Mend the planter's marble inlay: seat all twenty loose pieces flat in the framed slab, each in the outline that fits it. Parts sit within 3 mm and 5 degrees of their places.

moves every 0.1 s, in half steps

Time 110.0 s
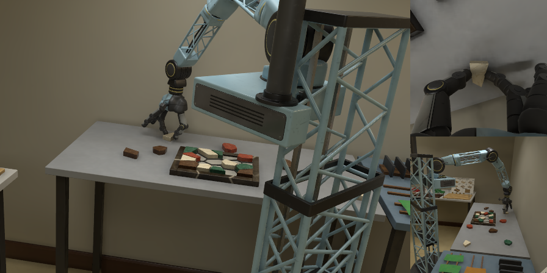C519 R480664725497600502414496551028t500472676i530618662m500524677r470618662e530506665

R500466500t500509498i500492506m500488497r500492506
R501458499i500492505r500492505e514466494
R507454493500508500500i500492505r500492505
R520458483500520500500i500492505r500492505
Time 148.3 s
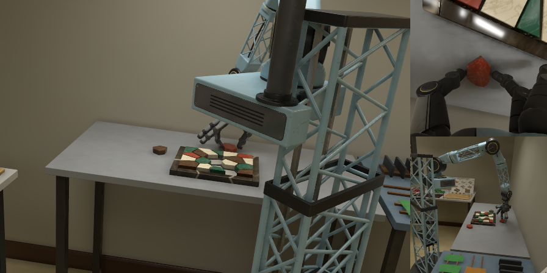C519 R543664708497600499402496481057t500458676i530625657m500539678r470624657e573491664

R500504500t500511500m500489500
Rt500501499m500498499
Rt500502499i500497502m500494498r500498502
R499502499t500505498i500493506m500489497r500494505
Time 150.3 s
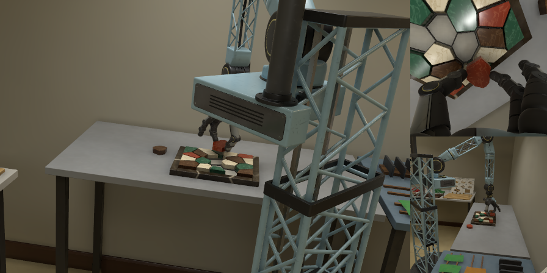C519 R531652673494598517444483581049t500463676i530594676m500535678r470598675e539468652

R471508408506584514500
R479506436504558510500
R490504465501532507500
R494502486500512503500
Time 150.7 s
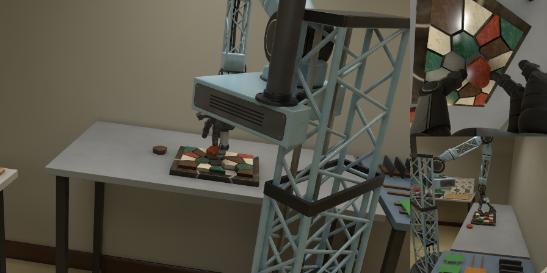C519 R528653662495598522478478595049t500463676i530594676m500535678r470598675e533469651

hold
hold
R500498500500500500500
R501500499
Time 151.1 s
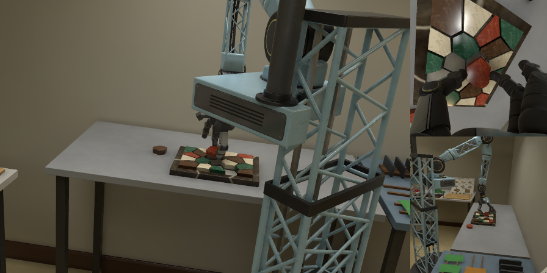C519 R527653662495598522479478595049t500463676i530594676m500535678r470598675e533470651

R500506500
R497512500
R499516501e513518513
R500518500501500501500e513520516
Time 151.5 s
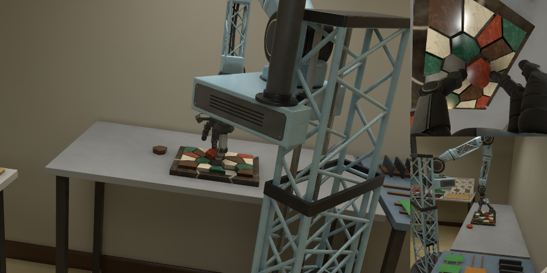C519 R527656662496598522479478595049t500463676i530594676m500535678r470598675e533472653

R501516499
R500514497t500506499m500491498r500499500
R499510499t500502500m500497500
R500506500t500499500m500501500r500501500
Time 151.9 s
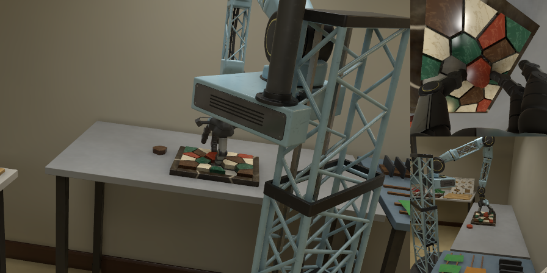C519 R527659661495597522479477595050t500462676i530594676m500535678r470597676e534476655

R501502501r500501500
R500502500t500499500m500501500
Rt500497500i500512494m500503500r500511494
Ri500517491m500503500r500515491
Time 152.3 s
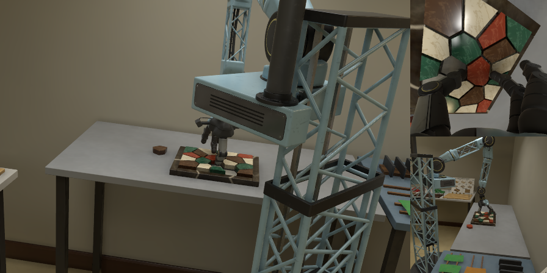C519 R527659661495597522479477595053t500461676i530599673m500537678r470604673e534476655

Ri500522488r500514491
Ri500515490r500510493
R500498500i500513491r500510492
R500494500r500510492
